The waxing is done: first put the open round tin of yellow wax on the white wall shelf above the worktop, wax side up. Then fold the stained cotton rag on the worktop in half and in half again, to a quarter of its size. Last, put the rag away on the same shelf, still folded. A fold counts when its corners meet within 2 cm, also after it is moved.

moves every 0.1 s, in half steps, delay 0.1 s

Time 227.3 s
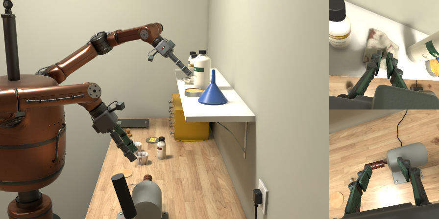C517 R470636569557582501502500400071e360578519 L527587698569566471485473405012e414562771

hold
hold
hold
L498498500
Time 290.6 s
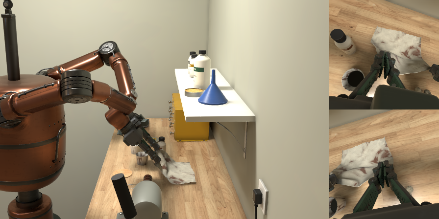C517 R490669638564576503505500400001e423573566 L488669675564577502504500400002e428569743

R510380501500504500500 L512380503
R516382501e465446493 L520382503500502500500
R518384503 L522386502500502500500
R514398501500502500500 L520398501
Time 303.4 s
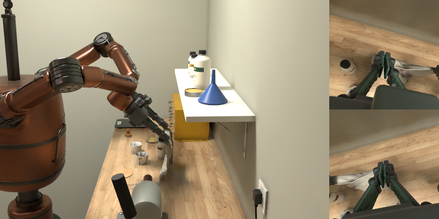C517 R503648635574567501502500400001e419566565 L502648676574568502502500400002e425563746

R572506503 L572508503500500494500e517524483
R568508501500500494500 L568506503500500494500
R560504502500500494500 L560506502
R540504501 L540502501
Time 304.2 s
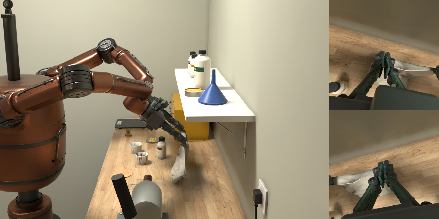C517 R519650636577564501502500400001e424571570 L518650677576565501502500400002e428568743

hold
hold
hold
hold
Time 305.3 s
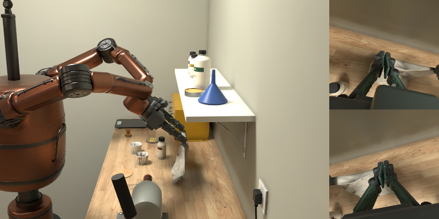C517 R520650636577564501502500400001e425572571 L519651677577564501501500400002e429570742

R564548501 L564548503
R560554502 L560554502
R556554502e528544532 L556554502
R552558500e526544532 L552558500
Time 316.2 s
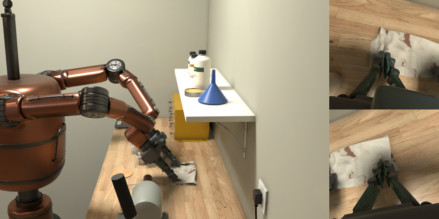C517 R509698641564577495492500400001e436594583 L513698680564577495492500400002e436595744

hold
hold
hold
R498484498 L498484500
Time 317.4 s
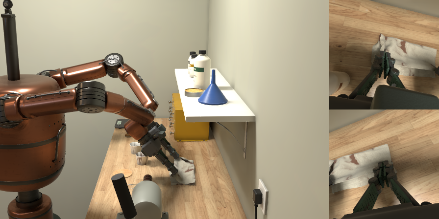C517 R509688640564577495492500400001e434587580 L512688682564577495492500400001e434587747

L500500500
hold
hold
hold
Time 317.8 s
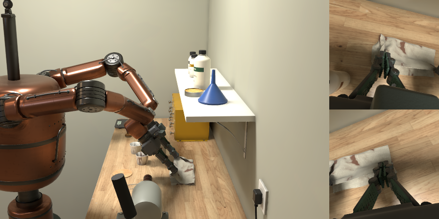C517 R509687640564577495492500400001e434587579 L512688682564577495492500400001e434587747

R492504495 L490504499
R485508489 L480508497
R481514485 L474514496
R483518487 L476518498
R485524489 L478522500
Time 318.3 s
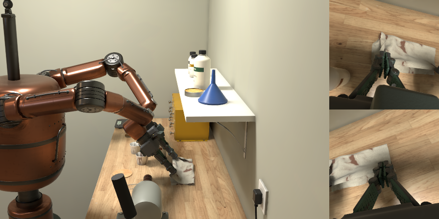C517 R507689638564576495492500400001e433588578 L509689681564576494492499400001e434587747

R487526491 L482526501
R491520493
L492510501
R498502496 L498502502502500500500
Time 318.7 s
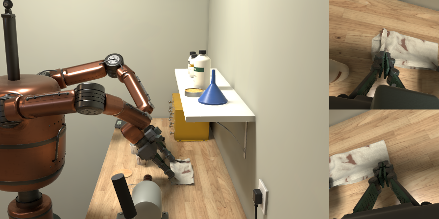C517 R505693637564577495492500400001e433589577 L507693681564577494492499400001e434589747

hold
hold
hold
R502508498 L500508502
R506520498 L500520500
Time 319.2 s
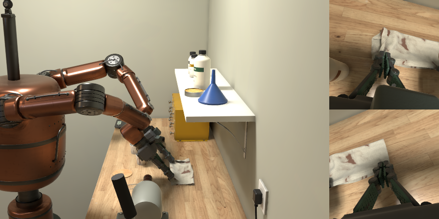C517 R505693637564577495492500400001e433589577 L506693681564577494492500400001e434589747

R508530499 L502528500
R510530501 L504530498
R506522502 L502522498
hold
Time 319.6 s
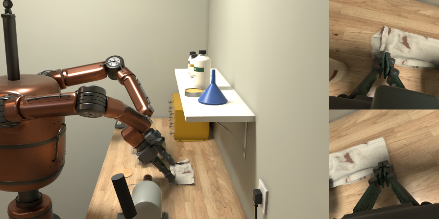C517 R506697637564577495492500400001e435593579 L507697680564577495492500400001e435592745

L500502500
hold
hold
hold
R500500500 L500502500
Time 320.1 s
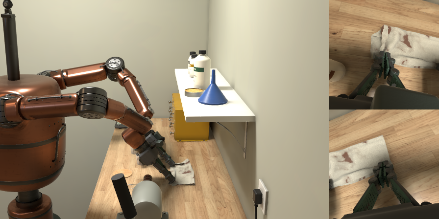C517 R507698637564577495492500400001e435593579 L507698680564577495492500400001e435593745

R500502498500500500506 L498502500500500500510
R500502496 L498502502500500500506
R498502494500500500506 L498502506500500500507
R498500494 L499500508
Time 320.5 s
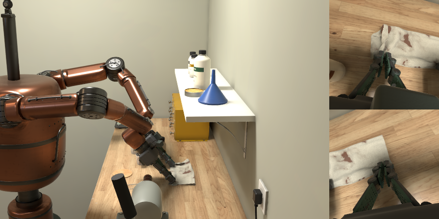C517 R507698637564577495492500400007e435593579 L507698681564577495492500400005e435593745

R498500494500500500506 L499500510500500500511
R500500494 L499500510
R500500494500500500505 L501500510500500500506
R499500492 L501500510
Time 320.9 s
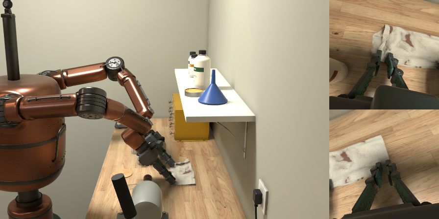C517 R506698636564576495492500400016e434593578 L507698682564577495492500400020e435593747

R497500492500500500506 L501500510500500500508
R497500492 L501500510
R498500494 L501500508
R500500496 L500500506
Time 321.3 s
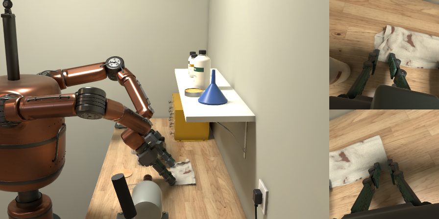C517 R506698635564576495492500400022e434593577 L507698684564577495492500400028e435592748

hold
hold
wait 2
L498482500
L498464500
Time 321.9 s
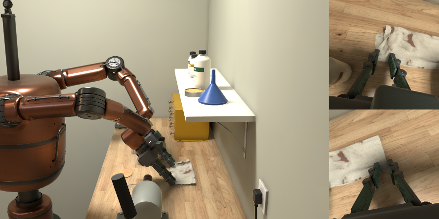C517 R506698634564576495492500400022e434593577 L507698684564577494492500400028e435592748

L504446502500496506500
L512438501501494514500
L528436502502490524500
L538436501500488532500
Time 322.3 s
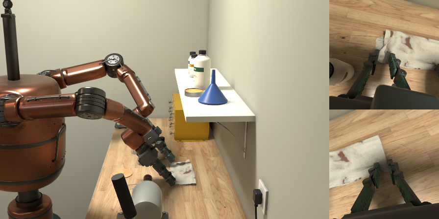C517 R506698634564576495492500400022e434593577 L508690684561579496494500400028e433587749

L540440499501488534500
L534450499500490530500
L522466498499494520500
hold
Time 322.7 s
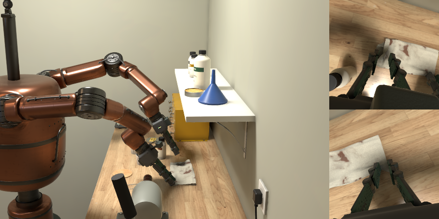C517 R506698634564576495492500400022e434593577 L514681684546589501501500400028e434588747

hold
hold
hold
L513512483504500500495
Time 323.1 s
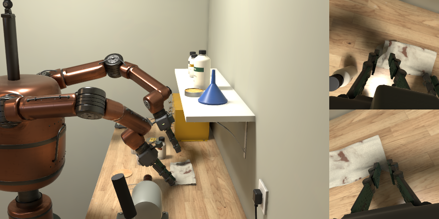C517 R506698634564576495492500400022e434593577 L515680684544590501501500400028e434588746

L529522464508500501486
L546538440514500503500
L555542430516498503484
R500500498 L551546434516498501500
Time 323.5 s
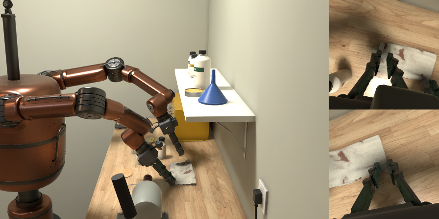C517 R506698634564576495492500400022e434593577 L521684677542591506501506400009e437595733

L542546445512500499500
R498500500 L527546464508500499500
Re500492506 L515548481
L507546491502500498500
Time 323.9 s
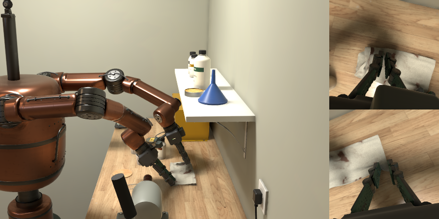C517 R506698634564576495492500400022e434593577 L526691670541590511502512401007e438604720

L502546500500500498513
L501530508496500498500
L499518514490500499526
L499504518488500499500
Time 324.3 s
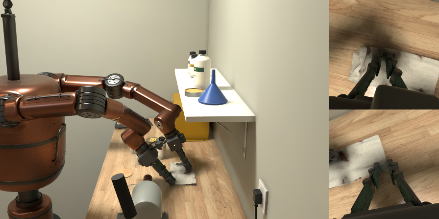C517 R506698634564576495492500400022e434592577 L527698670542590510502510401020e438609718

L498498522490500499526
L497500520492500501500
L499500520494500500521
L499502520
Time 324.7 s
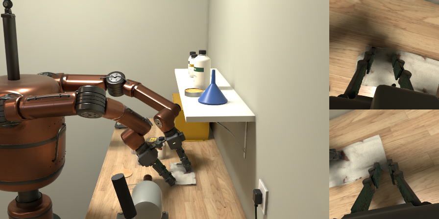C517 R506698634564576495492500400022e434592577 L527698674542591506502505400051e438608725

L499502520496500500518
L499502520
L501504520498500500520
L501504518
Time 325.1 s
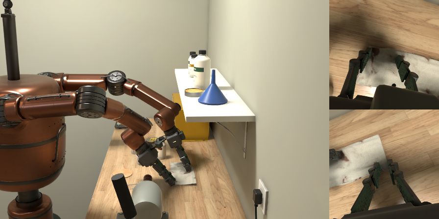C517 R506698634564576495492500400022e434592577 L527698677542591504502503400075e438608729

L501504520498500500519
L501504520
L501506520498500500518
L501506518
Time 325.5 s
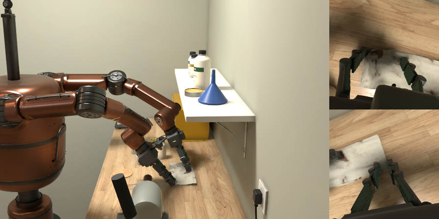C517 R506698634564576495492500400022e434592577 L527699680542591503502502400100e438608732

L503506516
hold
hold
hold
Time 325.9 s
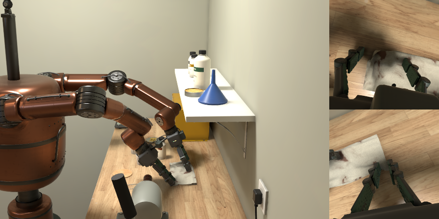C517 R506698634564576495492500400022e434592577 L527700682542591502502502400104e438609733

hold
R498490500 L494476502500500500495
R498482500 L490456503500500500484
R496472500 L486446505
R496468500 L480456507500500498476
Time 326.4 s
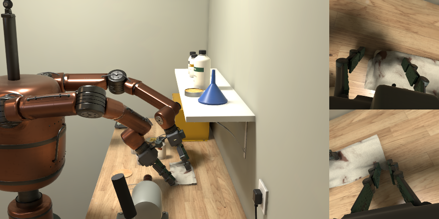C517 R506697634564577495492500400022e433590577 L527696682542591502502502400094e438605735

R496468500 L479476512
R498470500500500500506 L477488514500500498478
R500466498500496502500 L477494516
R500462496500492504513 L475496516498500500474e494476527
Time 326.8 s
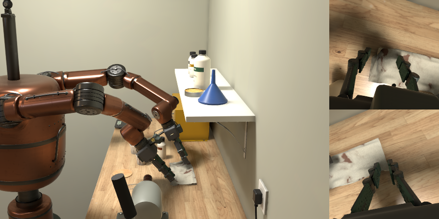C517 R506692634564576495492500400022e432587576 L523692684543590502502502400066e437600740

R502458494500488504500 L473496516498500500500
R502460494500488504518 L473498516498500500475
R504462494500488504500 L473500518
R502468496500490504500 L475500516498500498500
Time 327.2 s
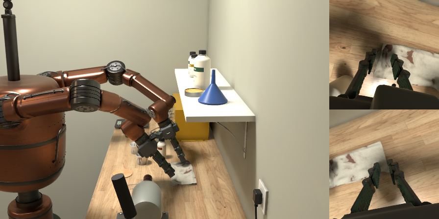C517 R506686633563578498497500400027e430584572 L520691686543590501502501400036e436597743

R500478496 L481508513
L488518507
R500496500 L496528502
L498532500
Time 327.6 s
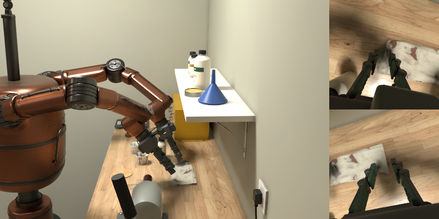C517 R506682633562579501502500400040e428582570 L516693689544590501502500400029e436596747

L500532498
L500528498500500500492
L500522496
L500512494500500500485
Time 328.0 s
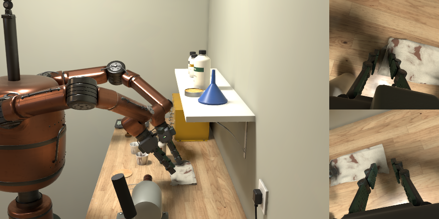C517 R506682633562579501502500400040e428582570 L516698688544590501502500400027e436599746

L499506492
L499506492502500500491
L499506490
L499506490500500500495
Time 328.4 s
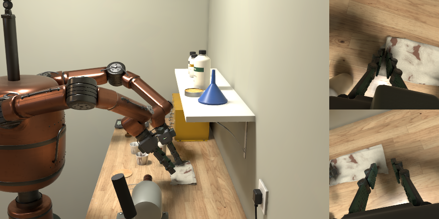C517 R506682633562579501502500400040e428582570 L517699687544590500502500400010e436599745

L499506490
L501506488
hold
L499502492
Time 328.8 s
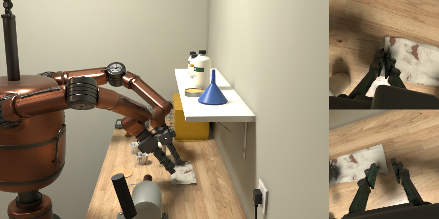C517 R506682633562579501502500400040e428582570 L517699685544590500502500400006e437600743

R500500500 L499482492
L499460486
L499442482
L499438482500500500490
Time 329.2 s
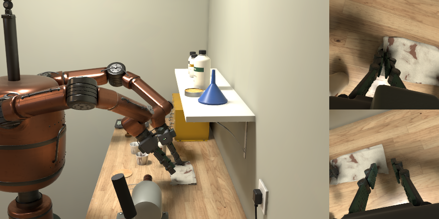C517 R506682633562579501502500400040e428582570 L517696684544590500502500400006e437597743

L497456488
hold
hold
hold
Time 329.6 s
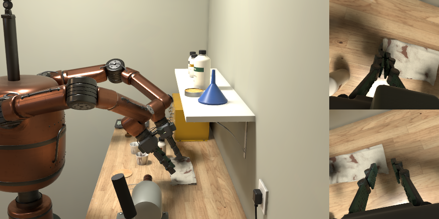C517 R506682633562579501502500400040e428582570 L517689682544590500502500400002e436595742

hold
hold
hold
R493476488 L501482480
R486452477500500500505 L499464456
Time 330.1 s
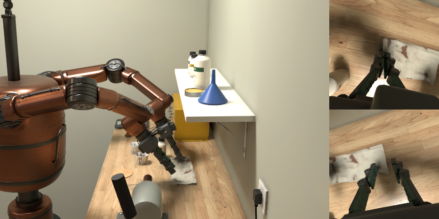C517 R506682633561579501502500400040e428582570 L517689682544590500502500400002e436594742

R477418462 L499450430
R468402452500500500507e446440446 L498450414502500500500
R466390444e433436435 L499464406
R463390441500500500504e427442433 L501480402500500502500
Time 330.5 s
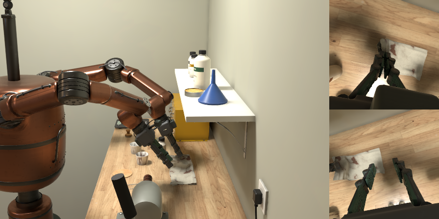C517 R502667626562578501502500400049e420573561 L517681669544590501502500400002e437592732

R459398429500500502500e418454424 L501498400500500506500
R454410417500500502504e412466418 L501514400499500508500
R451424403500500504500e405478415 L501532404501500510500
R448438396500500504504 L501546410499500510500
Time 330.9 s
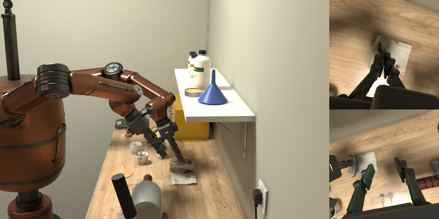C517 R496653615562579501502500400056e410567552 L517681655540592501502500400002e437596721

R446450390498500504500 L500554424499500508500
R443458386498500504505 L502554440498500506500
R443460386498500504500 L501538462
R443460386500500504505
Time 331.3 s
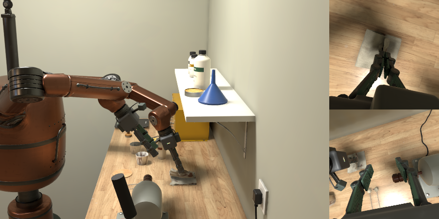C517 R486644595560580501502500400065e388568534 L517691642535594501502500400002e435609702

R446460390500500506500
R448462396
R457470413
R467478432
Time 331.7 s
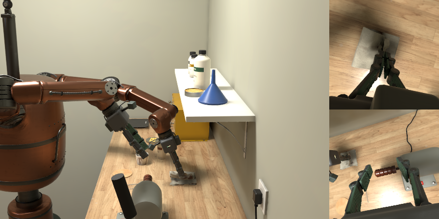C517 R478638577558581502502500400069e371573524 L517691641535594500502500400002e434610701

R481486459498502502500
hold
hold
hold
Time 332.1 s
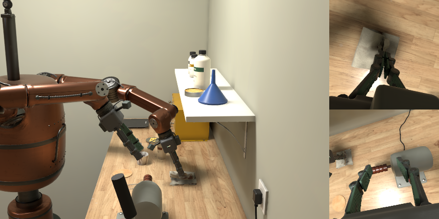C517 R475636572557582501502500400069e366575522 L517691641535594500502500400002e434610701

R500500502500500500500
hold
L498504496
L497514486500500502500
L497524480
